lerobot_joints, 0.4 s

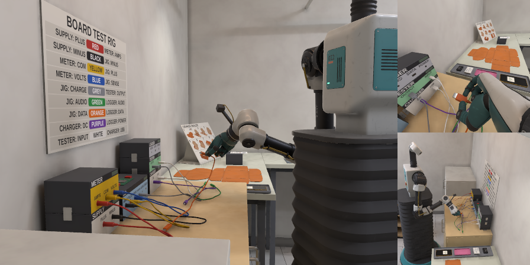R joints -15 9 126 -38 -83 114, 359 -382 1006, 66 -12 -74, -17 -99 0, 4, tips 18 33 107, 18 59 108, 6 45 63, -10 43 56, -22 41 51. Torso joints 449. Base. Camera 604 843 1198, -18 -98 -8, -98 18 -1
{"j1.pos": -14.5, "j2.pos": 8.7, "j3.pos": 126.1, "j4.pos": -37.8, "j5.pos": -82.9, "j6.pos": 113.8, "grip.pos": 4, "thumb_x.pos": 18.0, "thumb_y.pos": 32.7, "thumb_z.pos": 106.5, "index_x.pos": 18.1, "index_y.pos": 59.2, "index_z.pos": 108.4, "middle_x.pos": 6.2, "middle_y.pos": 44.7, "middle_z.pos": 63.0, "ring_x.pos": -10.2, "ring_y.pos": 42.9, "ring_z.pos": 56.1, "little_x.pos": -21.7, "little_y.pos": 41.4, "little_z.pos": 50.7, "t1.pos": 449.2, "forward.pos": 0.0, "left.pos": 0.0, "turn_left.pos": 0.0}

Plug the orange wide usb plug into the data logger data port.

{"j1.pos": -6.3, "j2.pos": 10.0, "j3.pos": 118.6, "j4.pos": -43.5, "j5.pos": -98.0, "j6.pos": 124.6, "grip.pos": 0, "thumb_x.pos": 18.6, "thumb_y.pos": 41.8, "thumb_z.pos": 102.4, "index_x.pos": 20.1, "index_y.pos": 48.4, "index_z.pos": 102.5, "middle_x.pos": 6.2, "middle_y.pos": 44.7, "middle_z.pos": 63.0, "ring_x.pos": -10.3, "ring_y.pos": 43.0, "ring_z.pos": 55.9, "little_x.pos": -21.3, "little_y.pos": 41.4, "little_z.pos": 50.5, "t1.pos": 449.2, "forward.pos": 0.0, "left.pos": 0.0, "turn_left.pos": 0.0}
